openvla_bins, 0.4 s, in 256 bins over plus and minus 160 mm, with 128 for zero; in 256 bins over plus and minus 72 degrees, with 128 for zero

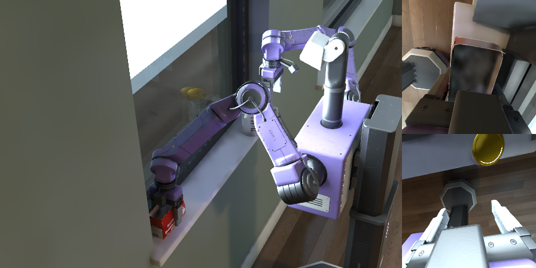R 262 -144 2026, 5 83 55, 46 -51 73, 94. L -108 269 1769, 2 87 49, -87 -23 43, 70. Camera 1240, -5 -83 -55

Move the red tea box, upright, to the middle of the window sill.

128 128 128 128 128 128 255 140 115 147 128 128 128 184
